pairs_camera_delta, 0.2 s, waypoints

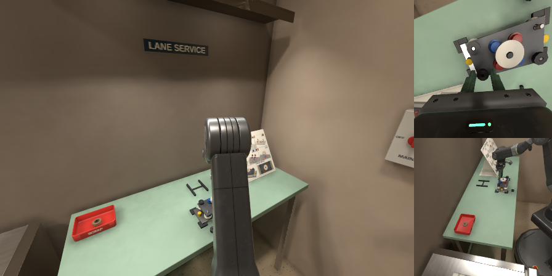R 79 276 820, 0 94 35, -95 12 -30, 33. Base. Camera 606, 0 -94 -35

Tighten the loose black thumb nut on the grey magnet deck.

position x=+0 y=+0 z=+0 rotation rx=+0.0 ry=-5.6 rz=-2.1 | base forward=+0 left=+0 turn_left=+0.0
